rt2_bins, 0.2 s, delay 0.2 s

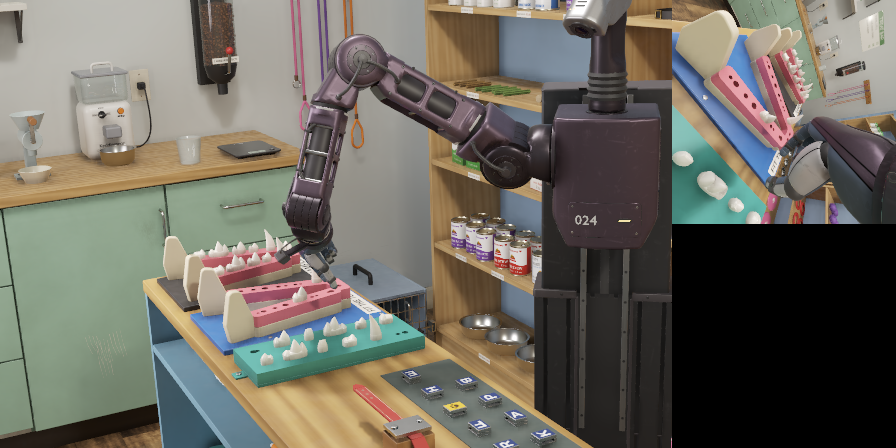R 128 -489 117, -27 35 -90, -79 -61 0, 18, tips 12 18 104, 13 61 106, 6 37 62, -9 34 56, -18 33 50. Base. Camera 1787 19 712, -92 -27 -27, -27 96 -5

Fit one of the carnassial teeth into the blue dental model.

0 132 130 106 130 129 129 197 128 128 128 128 128 128 128 128 128 128 128 128 128 128 128 128 128 128
